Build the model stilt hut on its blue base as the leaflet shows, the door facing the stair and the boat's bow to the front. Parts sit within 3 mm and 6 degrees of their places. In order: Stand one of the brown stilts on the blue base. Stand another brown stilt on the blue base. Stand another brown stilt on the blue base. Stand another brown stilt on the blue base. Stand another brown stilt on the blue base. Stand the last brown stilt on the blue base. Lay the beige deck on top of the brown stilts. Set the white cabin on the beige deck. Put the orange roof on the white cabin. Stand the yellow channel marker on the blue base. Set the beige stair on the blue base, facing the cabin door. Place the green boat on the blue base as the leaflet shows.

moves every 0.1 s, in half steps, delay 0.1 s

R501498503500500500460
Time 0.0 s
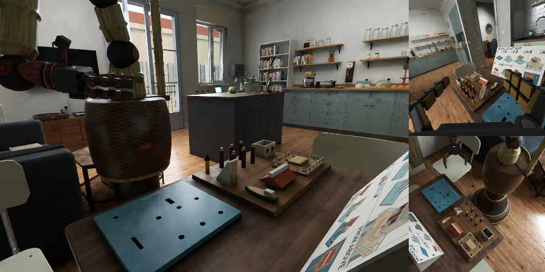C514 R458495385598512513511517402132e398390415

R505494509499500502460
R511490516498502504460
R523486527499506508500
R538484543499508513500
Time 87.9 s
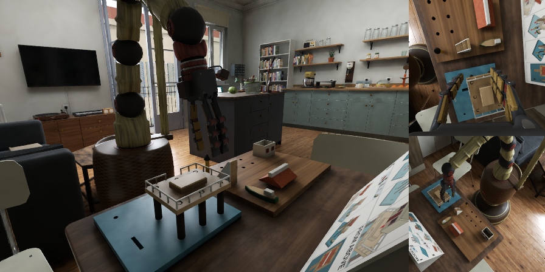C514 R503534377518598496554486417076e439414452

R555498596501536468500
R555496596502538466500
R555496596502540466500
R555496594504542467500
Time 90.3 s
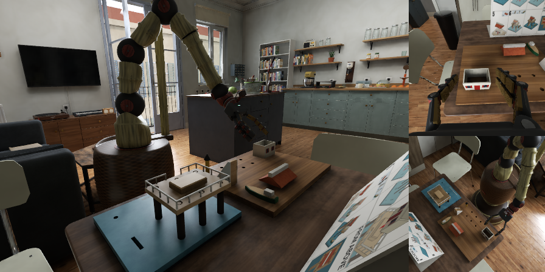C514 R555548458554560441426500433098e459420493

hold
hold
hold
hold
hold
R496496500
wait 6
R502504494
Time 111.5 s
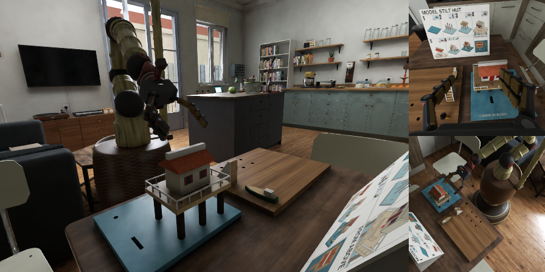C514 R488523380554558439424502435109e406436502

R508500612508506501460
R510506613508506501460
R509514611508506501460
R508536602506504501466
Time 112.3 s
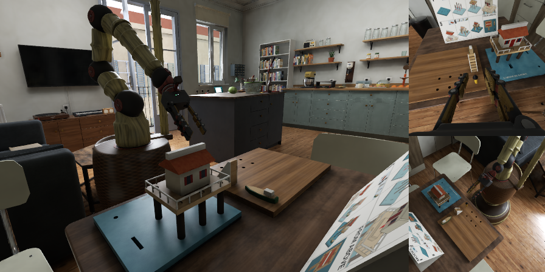C514 R491536420547564439418506443045e389424502

R508562501
R508544492
R506530492
R502514494
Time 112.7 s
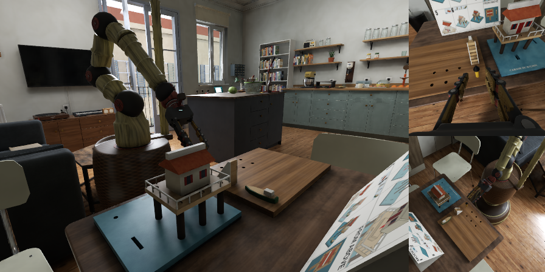C514 R493549420547564439418506443045e394432498

hold
hold
hold
R498496499
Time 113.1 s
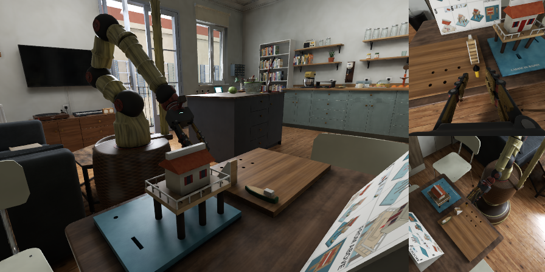C514 R494551419547564440418506443045e395434497

hold
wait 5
R502504494
R510514487
R516524479
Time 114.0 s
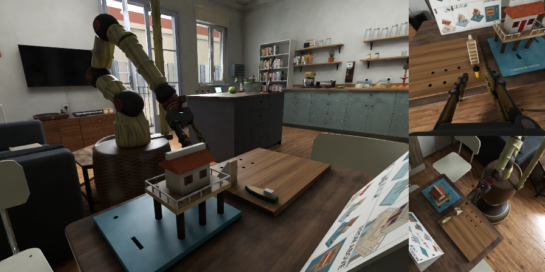C514 R494551419547564440418506443045e396434497

R519530476
R517532475
R517528477
R513522480
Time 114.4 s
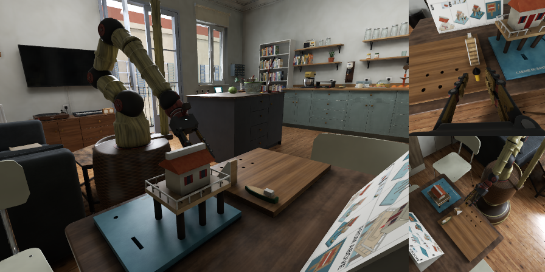C514 R498557414547565440418506443045e402440494

R508514486500500500464
R503506493
R501500498
hold
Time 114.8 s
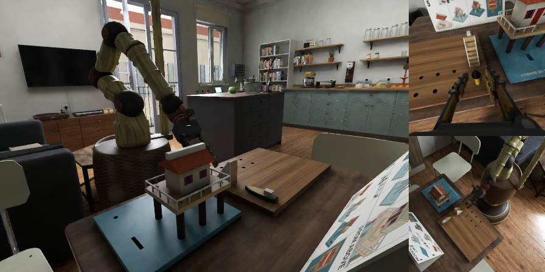C514 R501561411547565440418506443045e406443492

hold
hold
R498498499
hold
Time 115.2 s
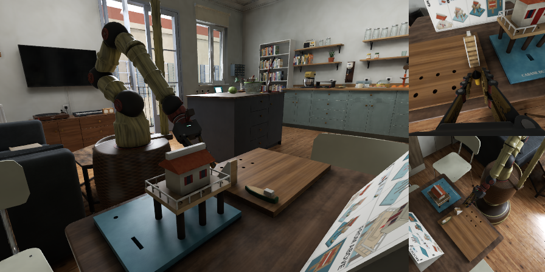C514 R501561411547565440418506443018e406444492

hold
hold
R497484501501500498495
R497472501
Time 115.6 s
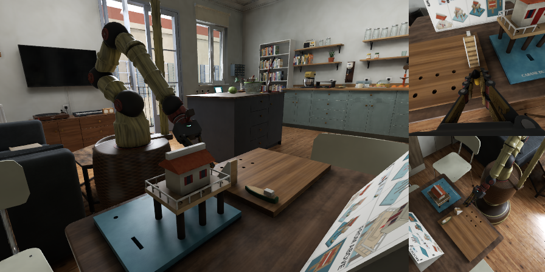C514 R501561410547565440418506443014e406444492

R496462498
R493462495
R478470480
R462480462
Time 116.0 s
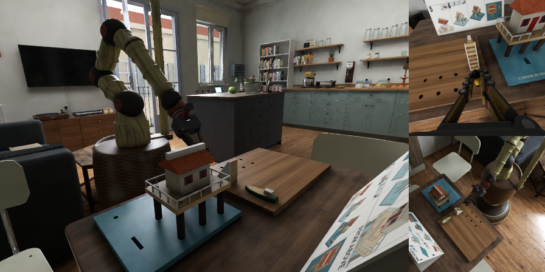C514 R500555410547565440418507443014e404440494

R442490442
R434492432
R443494440
R457496458
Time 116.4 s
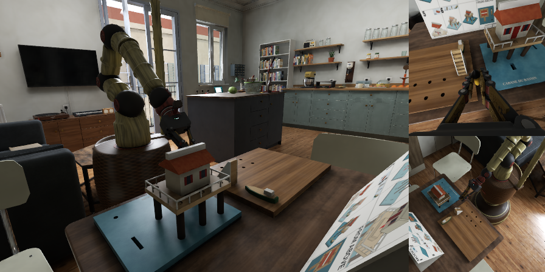C514 R490553400548565441418507443014e400445501

R467498466499502502500
R468498469
R467498466e515506500
R452498451e528494490
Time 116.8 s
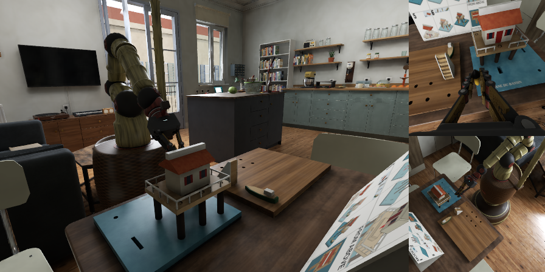C514 R483553392547565440418507443014e401452505

R437498434e538486477
R427498423499502502500
R423498421
R423496421
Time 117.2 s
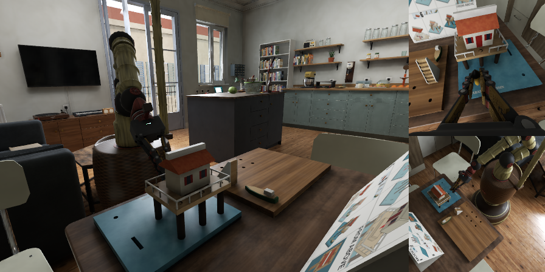C514 R472553379547565440418507443014e408450501

R425496422
R427496423
R429498428
R442500442
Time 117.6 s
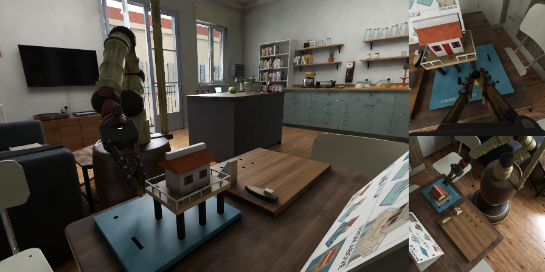C514 R456553363546565440418506443014e413448489

R459504458
R479512478
R492518494
R499514502
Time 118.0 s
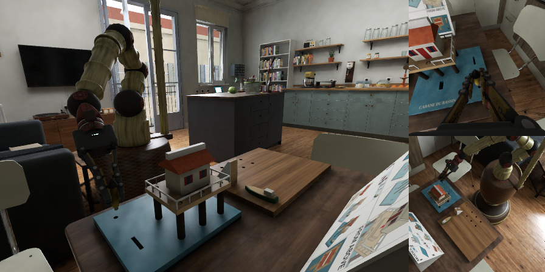C514 R447554353546565440418506444014e414449479

R499504502
R499498502
hold
hold
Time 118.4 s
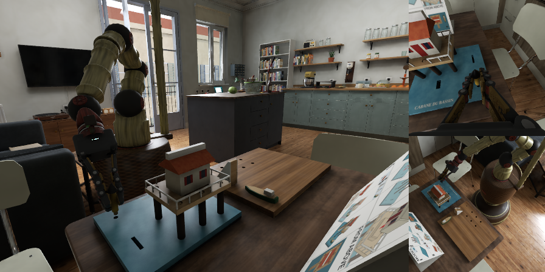C514 R447557353546565439417506444014e414449478

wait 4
R497500503e499496493
R494504504497500497500e498494488
R497506503
R497508503
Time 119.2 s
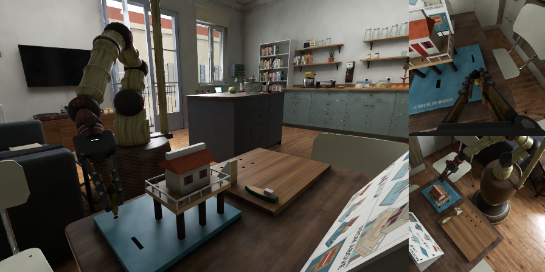C514 R447558353546564439418506444014e414448477

R497504501
R499506502
R500508500
R499510502
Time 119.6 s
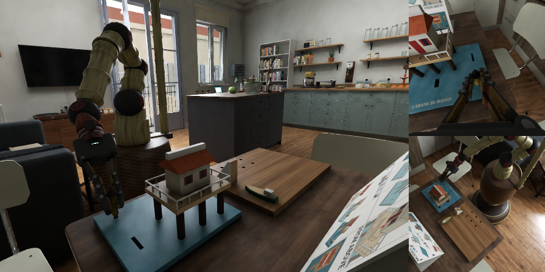C514 R447559353546564439417506444014e414448476

R499510502
R499506502
R499502502
hold
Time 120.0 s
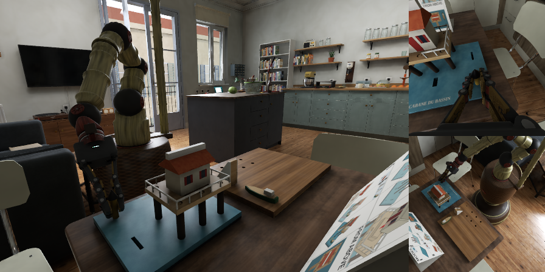C514 R447561353547564439417506444014e414449474

hold
R499502502500500500527
R499500502
hold
hold
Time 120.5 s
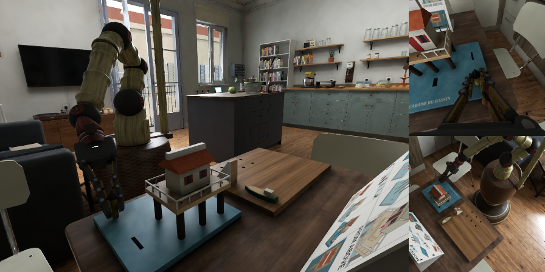C514 R447561353547563438417506444014e414449474

hold
hold
hold
hold
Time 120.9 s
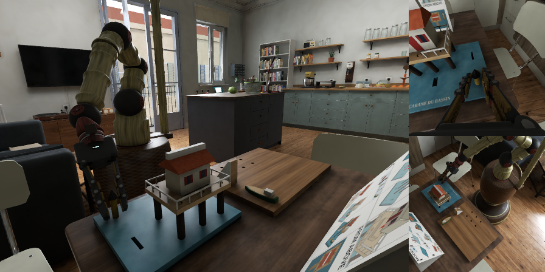C514 R447561353547564438417506444031e414449474

hold
hold
hold
hold
hold
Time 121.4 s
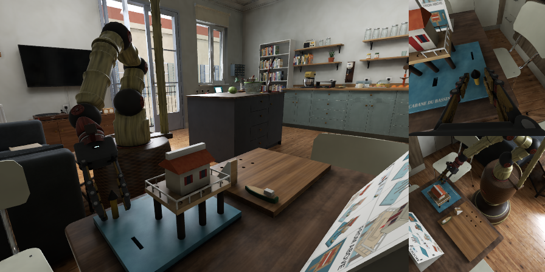C514 R447561353547564438417506444040e414449474

R494490508
R488478517
R479460528
R479448534500498500513
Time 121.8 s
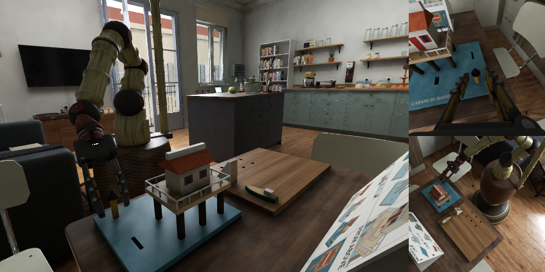C514 R445559355546564438417506444041e413447476

R497436536
R520428535500496500500
R550432541499496502500
R569444552499494502500
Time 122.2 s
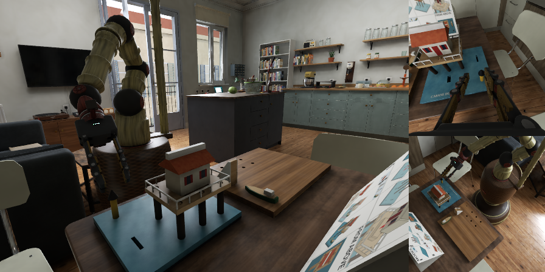C514 R446547363547563439418506443041e413439486

R583466560497494501500
R588484564498492499500
R589496567498492499500
R587496566498492499500
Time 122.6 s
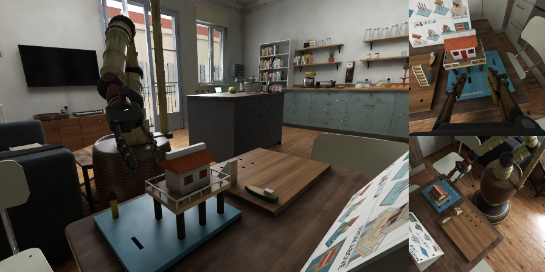C514 R463541375549563440420504440054e411436498

R587496566497492501500
R588496564497492501500
R590496565498490499500
R588496564498490499500
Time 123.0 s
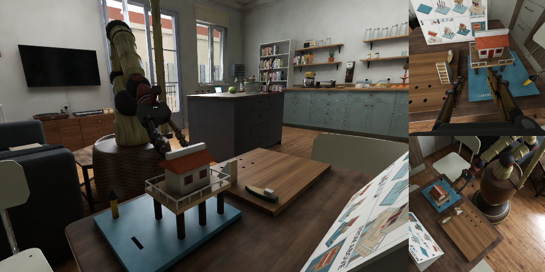C514 R482541388550562440423501436054e405439504

R586496563498492499500
R583498564498494499500
R572498555500494500500
R556500542
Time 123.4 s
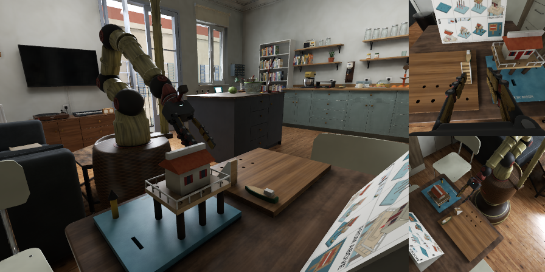C514 R500541401553562442426500433054e398443502

R538516519
R522528501
R510532491
R506526492
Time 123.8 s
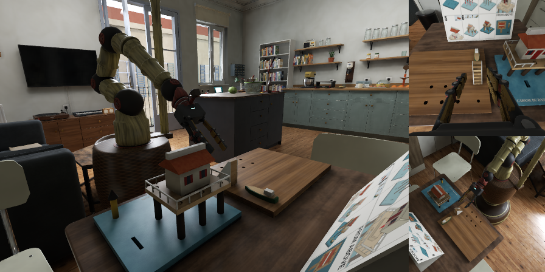C514 R507545404553562443427500432054e399447498

R502514494e508516497
Re502510501
hold
hold
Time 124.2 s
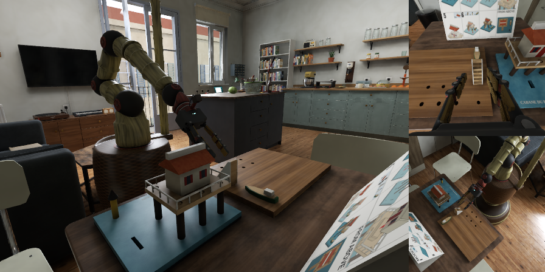C514 R508548403554562443427500432054e401451497

hold
hold
R496498500
R496498500
hold
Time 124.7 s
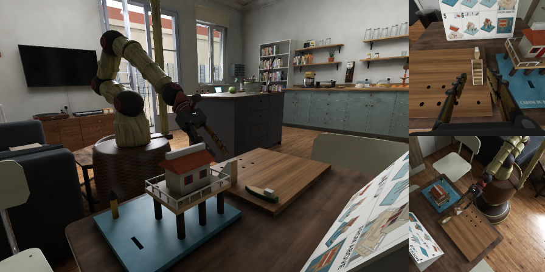C514 R508548403554562443427500432054e401450497

hold
R502506494
R507516488498500499500
R513524484
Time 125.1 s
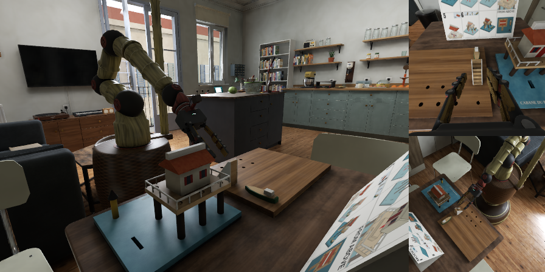C514 R508550403554562443427500432054e402450497

R516526483
R517528481
R517530481
R514526482
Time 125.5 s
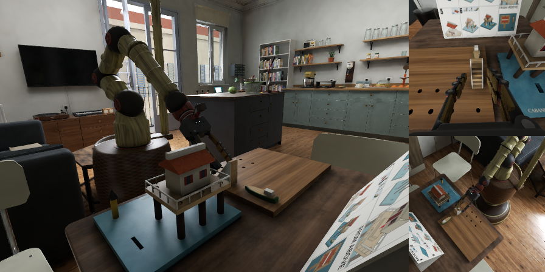C514 R512556398554562442427500432054e410449490

R512518488498500499473
R506508492
R502502496
hold
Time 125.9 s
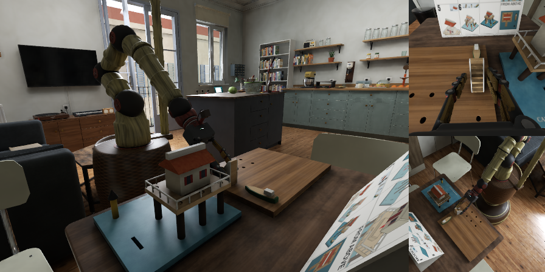C514 R515560396554561442427499432054e416449485

hold
hold
hold
hold
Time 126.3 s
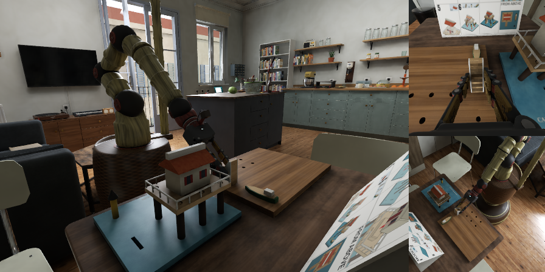C514 R515560396554561442427499432033e417449485

hold
R497486501501500498493
R497472501
R496456498500500500500
